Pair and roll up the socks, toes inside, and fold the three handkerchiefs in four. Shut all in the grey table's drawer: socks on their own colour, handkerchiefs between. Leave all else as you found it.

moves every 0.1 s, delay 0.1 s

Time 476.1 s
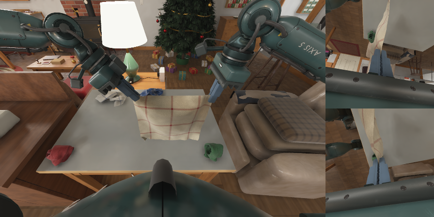C545 R539563322486599500500500600002e609537291 L480561320558581500500500600002e390501276 E500545

hold
hold
R500501495 L500501495500500501500
R500501489 L500502490500500502500
R500501485 L500502485500500502500
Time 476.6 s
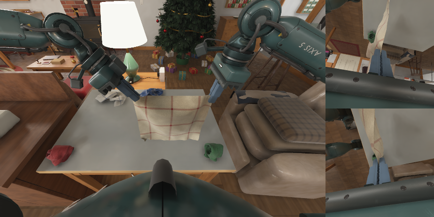C545 R539563321486599500500500600002e610537290 L480561320558582500500500600002e390501275 E500545

R500501483 L500502482500500502500
R499502480 L500503481500500502500
R500502479 L500503480500500503500
R500502480 L500503479500500503500
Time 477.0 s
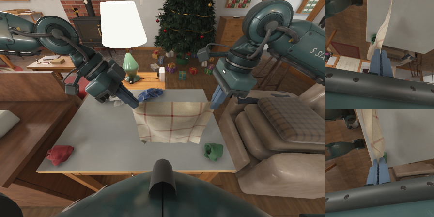C545 R539564313486599500500500600002e612537288 L480562312555583500500500600002e389499272 E500545

R500503481 L500503480500500502500
R500504482 L500505482499500502500
R500503485 L500505485499500502500
R500504489 L500505489500500502500
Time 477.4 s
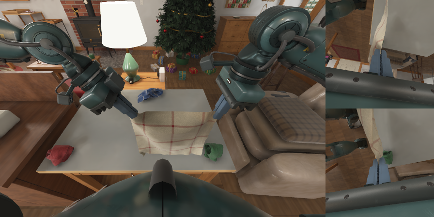C545 R539565305486599500500500600002e615538286 L480564304552585500500500600002e388497269 E500545

R500505493 L500505493
R500507497 L500508497
R500510500 L500511500
R500514501 L500514502
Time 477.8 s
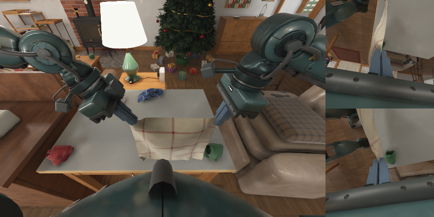C545 R539568302486599500500500600002e616539285 L480567301550586500500500600002e389496269 E500545

R500516502 L500516502
R500517503 L500517502
R500517503 L500518503
R500517504 L500517506
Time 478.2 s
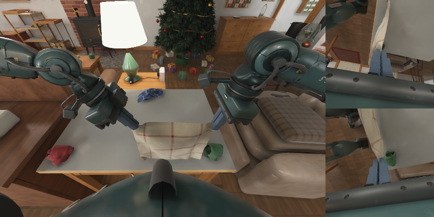C545 R539575303486599500500500600002e616543284 L480574301551586500500500600002e390498273 E500545

R500517507 L500517508
R501517512 L500517511
R501517515 L499517515
R500518518 L499518518
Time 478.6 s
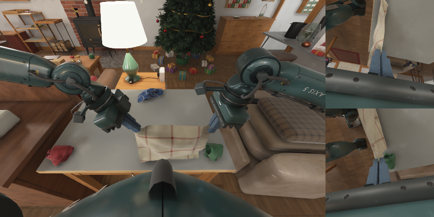C545 R540581306486599500500500600002e616545283 L480581305551586500500500600002e392499277 E500545

R500518520 L500518520
R500518522e496504504 L500518522
R500517523 L500517524e502521515
R500517524 L500517524e503522515
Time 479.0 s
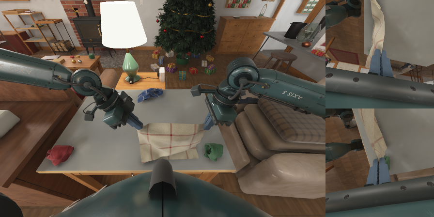C545 R539589314486599500500500600002e615548285 L480589313551586500500500600002e394505283 E500545

R500518524 L499517524e506518514
R500517523 L500517523e507515513
R500516521 L500516522
R500516521 L499516521
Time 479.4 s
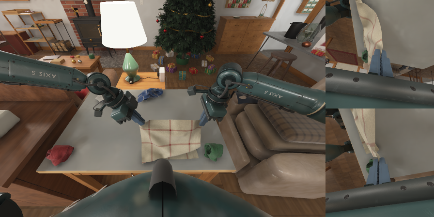C545 R539597325486599500500500600002e611551287 L480596323551586500500500600002e396513289 E500545

R500516522501500500500 L499516521
R500516523 L500516523501500500500
R500516524502500500500 L500516524
R500516524 L500516525502500500500
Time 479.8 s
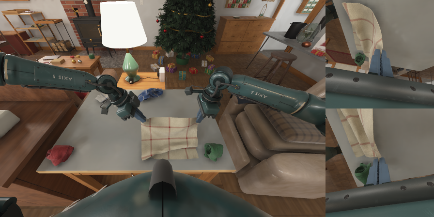C545 R539604334486599500500500600002e608554290 L480603333551586500500500600002e399520294 E500545

R500517525502499500500 L500516525
R501517525502500500500 L500517525502499500500
R501516525503500500500 L500516525503499500500
R500515524503500500500 L499515524503500501500
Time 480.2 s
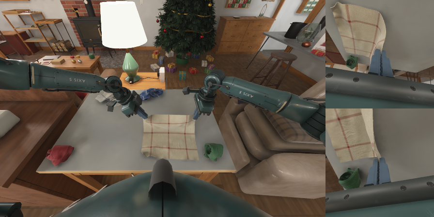C545 R539611345486599502500498600002e603557293 L480610344551586502500498600002e404527299 E500545

R500514523502500500500 L500514523502500500500
R500514522502500499500 L500514522502500500500
R500513521503500499500 L500513521502500500500
R500511518 L499511519502500500500
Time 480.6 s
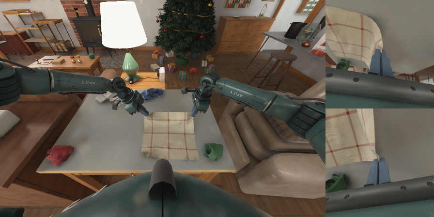C545 R539618357487599506500494600002e595559297 L480618355550586505500494600002e410536303 E500545

R501510516502500500500 L500510516502500500500
R500508513 L500508513502499500500
R500506510501500500500 L500507510
R500503505
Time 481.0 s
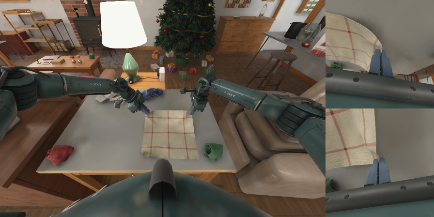C545 R539622363487599508500492600002e592561299 L480621361550586507500492600002e413540304 E500545

R500501502 L500501502
hold
hold
hold
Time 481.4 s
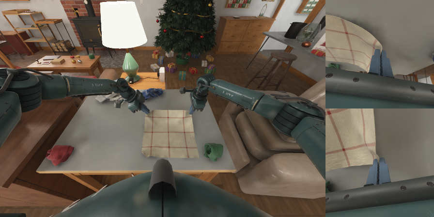C545 R539623364486599508500492600002e591561299 L480622363550586507499492600002e414541304 E500545

R500495496501500500500 L500496496501500501500
R500491491502500500500 L499491491502500503500
R501487487502500500500 L499487488503500504500
R501486486502500501500 L499486486503500504500
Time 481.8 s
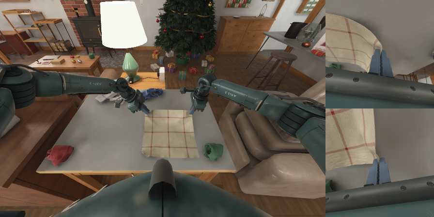C545 R539620362487599510500489599002e593560298 L480620360548587509500490599002e412538304 E500545

R500485485503500501500 L498487485503499504500
R500486484503500500500 L498488484503499504500e494479495
R500489484503500500500 L499490484503500504500e492485494
R500493484503500500500 L499493484503500503500e491490494
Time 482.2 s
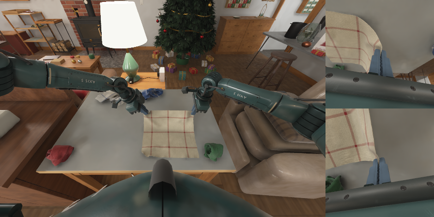C545 R540614355486598515500485599002e600558295 L479614354543589514499485599002e410528302 E500545

R500497483503499500500 L500496483503500501500e490495494
R500499482504499500500 L500499483503500500500e488498493
R500500482504500500500 L500501483504500500500e490498494
R500501482504500500500 L500501482505500500500e491497494
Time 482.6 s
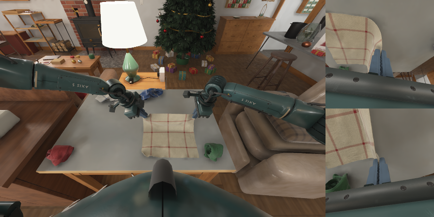C545 R540613347486597521500479598002e606558290 L479613346541589518500480598002e405525299 E500545

R500501481504500500500 L500500481505500500500e489500493
R500500481504500500500 L500500481504500500500e488504493
R499500481504500500500 L500501481504500500500e487509493
R499501481504500500500 L500502481504500500500e485513492
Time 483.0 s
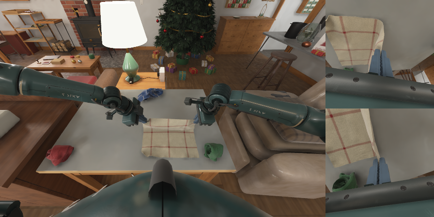C545 R540613339486595527500473596002e611558286 L479613338541588525500473596002e400525296 E500545

R500501482505500500500 L500501482505500500500e484517491
R500501482505500500500 L501501482505500500500e481530488
R500502482504500500500e505501493 L501503482504500500500e479542485
R500504483504500500500e507503490 L499505483504500500500e481545483
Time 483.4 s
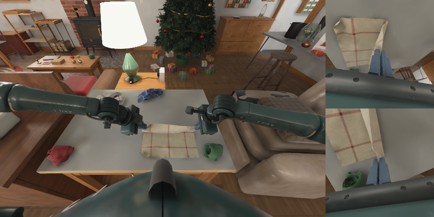C545 R540614331486593534500466594002e615559281 L480614330541586531500467594002e393534292 E500545

R500507483505500500500e507505489 L499508484505500500500e485544481
R500509483505500500500 L499510484506500500500e489542480
R500512483505500500500 L499512483505500500500e492538480
R500513484504500501500 L500513484505500500500e495534481
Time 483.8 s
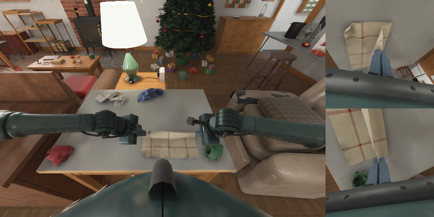C545 R540617323486590541500458591002e618561276 L479617322541583538500459591002e386556281 E500545

R500514484504500500500 L500514485504500500500e497530482
R500514486504500500500 L500515486503500500500e498525483
R500513488 L500514487503500500500e499519486
R500512489501500500500 L500513488e500516488
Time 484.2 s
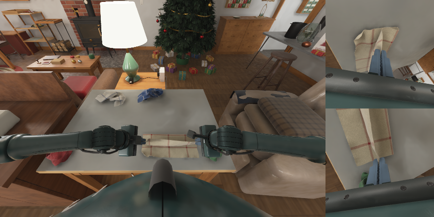C545 R540623318486588546500454589002e619564273 L479623317541581542500454589002e385565276 E500545

R500512490 L500513490e500514490
R500512491 L500512492e501512491
R500512493 L500512493e501512490
R500513494 L500512493e502513489
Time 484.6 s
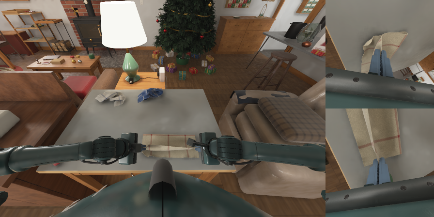C545 R540628313486588546500453589002e619566271 L479628312541581543500453589002e385571271 E500545

R500512494 L500512493e502513489
R500510494 L500511494e502511491
R500509495 L500509496e502509493
R500507497 L500507497e502507494
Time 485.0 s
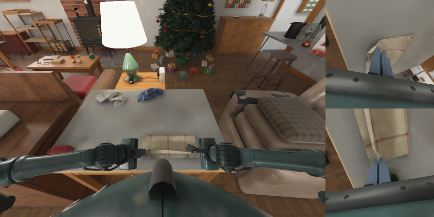C545 R540633311486588546500454589002e619569269 L479633310541581542499454589002e385577266 E500545

hold
hold
hold
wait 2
R500500500501500500516 L500500500500500501516
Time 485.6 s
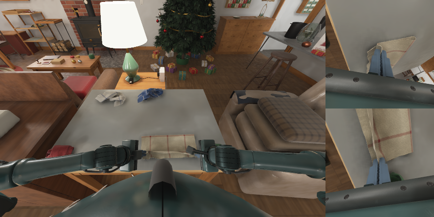C545 R540634310486588546500454589002e619569269 L479634309541580543500453588002e385578265 E500545

hold
hold
hold
hold
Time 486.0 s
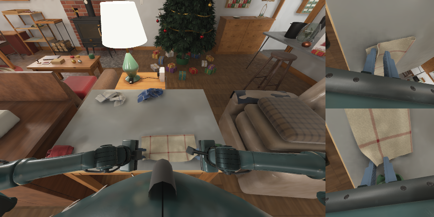C545 R540634310486587547500453588018e619570269 L479634309541581543500453588018e386578265 E500545

hold
R500500499 L500500499
R500499498 L500500497e499503494
R500498495 L500499495e499505492
R500497493 L500497494e499505492
R500497493 L500496493e498504492
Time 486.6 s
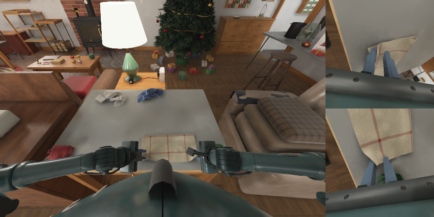C545 R540634308486587547500453588018e619570268 L480634307541581543500453588018e386580263 E500545

R500496494 L500496493e498504492
R500493494 L499494494e498503492
R500490495 L497490494e497502490
R500486496 L494487495e494500489
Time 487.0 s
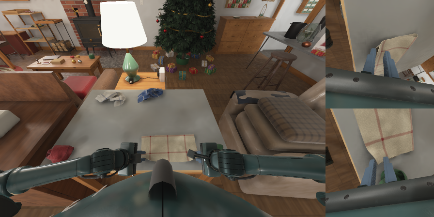C545 R540631306486587547500453588018e620569267 L479632305541581543500453588018e385582260 E500545

R500483496 L491483496e492497488
R500482496 L489482497e491495488
R500483498 L488483497e491493488
R500486500 L488486499e492494489
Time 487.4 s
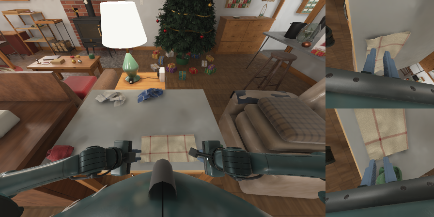C545 R540624304486587547500453588018e621567267 L475624303541581543500453588018e382580255 E500545

R499489500499499500500 L489488501500501500500e492492492
R498492500499497499500 L489490502500503501500
R497492502499496499500 L488490503500504502500
R495493502499495498500 L487491505500505503500
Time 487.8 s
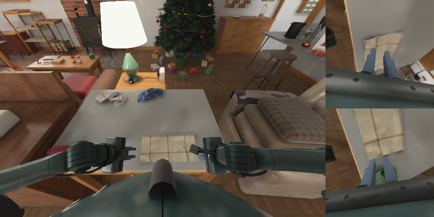C545 R539619304485588545497454589018e621564269 L469619304541581541504453588018e377574252 E500545

R495493503499494498500 L487491506500507503500
R494493503498492497500 L487491507499509504500
R493493504497491497500 L486492507499510505500
R492494504497490497500 L485492508499511505500
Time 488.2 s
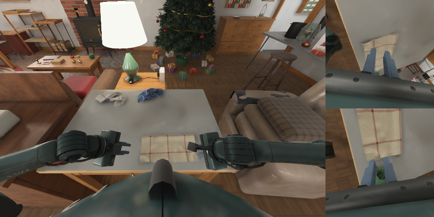C545 R537616305484590542486456589018e620563272 L464615306541584536516454588018e375569252 E500545

R491494504497490496500 L485492509500512506500
R490494505497489496500 L485493510500513506500
R490494505497487496500 L485493510499514507500
R490494505497487496500 L485493510499515507500
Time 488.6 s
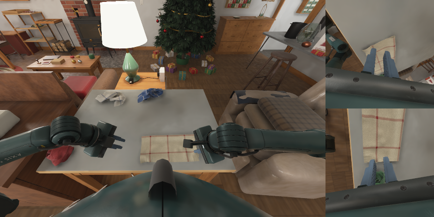C545 R533614307483592535469462587018e617561277 L458612310539588528536457583018e373563253 E500545

R489494506497487495500 L486493510499515507500
R489495506496486495500 L485493511499516508500
R489495505496486495500 L485493512499516508500
R488495505496486495500 L485494511499516508500
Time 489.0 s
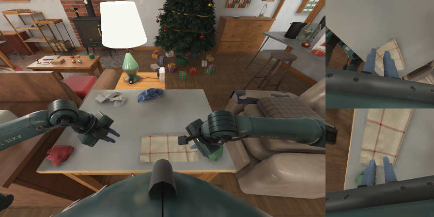C545 R528611310484595526449469581018e612559284 L451609315534592518559464572018e373561257 E500545

R488496506496485495500 L485494511500517508500
R488496506497485496500 L486495512500517508500
R489496506497486496500 L486495512499516508500
R489496506496486495500 L486495511499516508500
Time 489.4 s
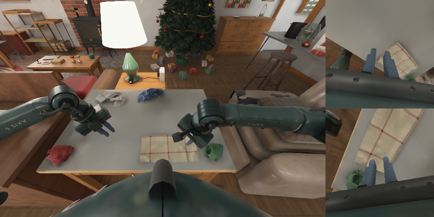C545 R523609312486597518431477568018e606557291 L445606320526596510579472555018e375560262 E500545

R489497505496486495500 L487495511499516508500
R489497505497487495500 L487495511499515507500
R489497505497487495500 L488495510500515507500e504492512
R489497505497487496500 L488496510500514507500e503490511
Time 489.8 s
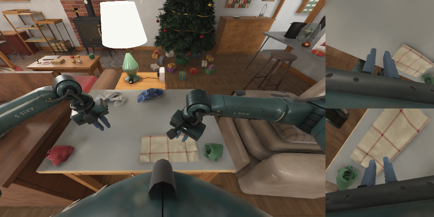C545 R518608314491599510417487554018e598555297 L439604324517598504592483535018e378560268 E500545

R491497505497488496500 L489496510500513507500e505495511
R492497504497490496500 L490496509499513506500
R492497504498490497500 L491497508499512506500
R492498504498491497500 L491497507500510505500
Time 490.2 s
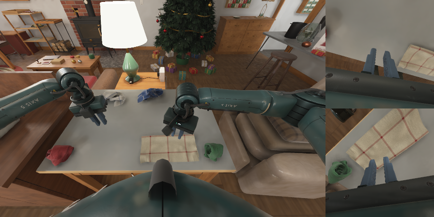C545 R514606316496600504407495537018e590553302 L434602329506600500599494514018e380557273 E500545

R493498503498492497500 L492497506500509504500
R494498503498493498500 L493497505500507504500
R496498503499495498500 L495498504500506503500
R498499501499497499500 L496499503500504502500
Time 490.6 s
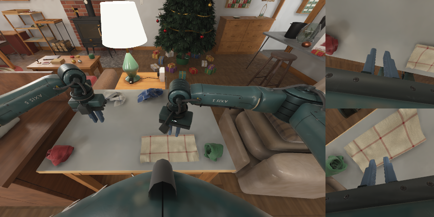C545 R511605318499600501404499528018e586552304 L431601331501600500600499503018e381556275 E500545

hold
R500500500
hold
hold
R492505501500498500509
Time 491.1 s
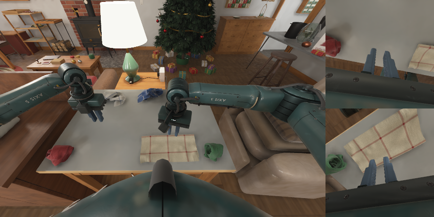C545 R511605318500600500403500526018e585551304 L430601332500600500600500501018e381556275 E500545

R485510501500496500500
R479513500500494500500
R476515500500493500500
R474517501500492500500
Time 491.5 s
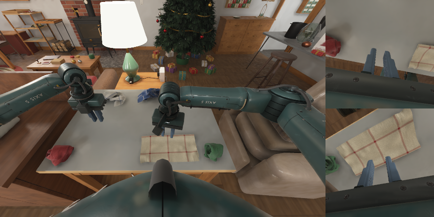C545 R504610318500600500402500519027e579553306 L430601331500600500600500501018e381556275 E500545

R472518501501491500500
R471519501501492500500
R472519501500492500500
R474520501500493500500
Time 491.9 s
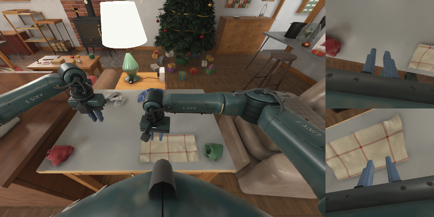C545 R490619319500600500400500505027e564558308 L430601331500600500600500501018e381556276 E500545

R476519501501494500500
R480519500500495501500
R485518500500497501500
R489517500
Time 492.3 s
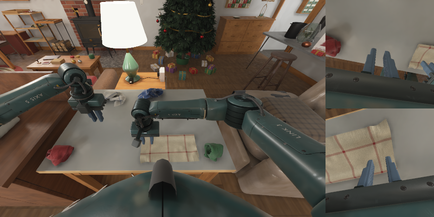C545 R482626319500600500400500499027e556561307 L430601332500600500600500501018e381556276 E500545

R491518500
R494517500
R496513500
R498510500
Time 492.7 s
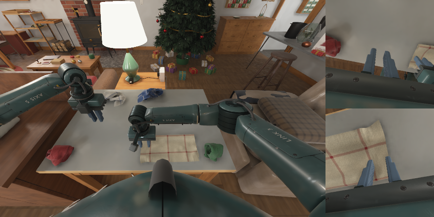C545 R478634319500600500400500498027e551565305 L430601331500600500600500501018e381556275 E500545

R499507500
R500505500
R500504500
R500503500
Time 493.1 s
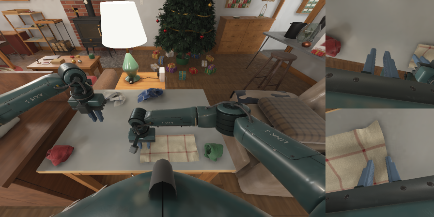C545 R478636319500600500400500498027e550566305 L430601331500600500600500501018e381556275 E500545

R500502500
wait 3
R500501500
hold
hold
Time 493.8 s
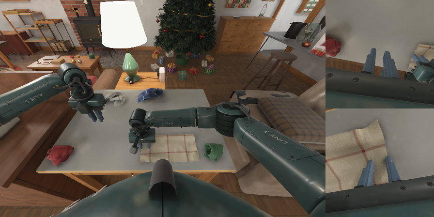C545 R478637319500600500400500498027e550567305 L430601331500600500600500501018e381556276 E500545

hold
R500501500
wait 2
R500501500500500499496
hold
R501501500500500500496
hold
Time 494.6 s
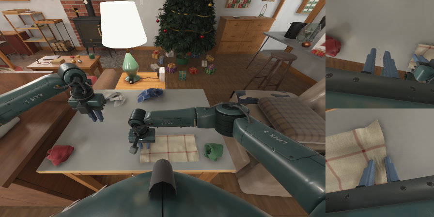C545 R478637319500600500400500498019e550567305 L430601332500600500600500501018e381556276 E500545

R500501500500500500496
hold
R500501500500500500496
hold
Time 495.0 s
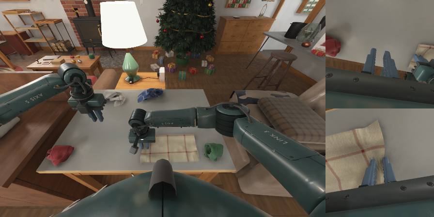C545 R478637319500600500400500498012e550567305 L430601332500600500600500501018e381556276 E500545

R501501500500500500497
hold
R500501500500500500497
hold
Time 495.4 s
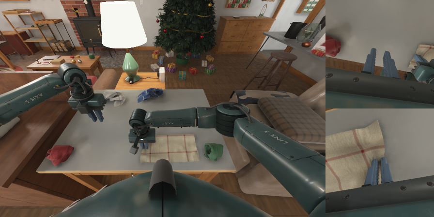C545 R478637319500600500400500498003e550567305 L430601332500600500600500501018e381556276 E500545

hold
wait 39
R500495500500500500540
R500488500500500500540
R500483500500500500540
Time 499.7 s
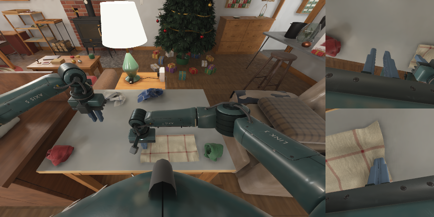C545 R478637319500600500400500498000e551566305 L430601331500600500600500501018e381556275 E500545

R501482500500500499540
R504483501500500500536
R508484501
R515485500
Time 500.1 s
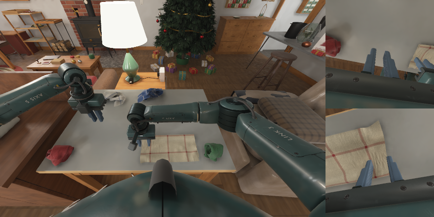C545 R479629319500600500400500498036e552563306 L430601332500600500600500501018e381556276 E500545

R521486500
R526486500
R529487500
R530488500
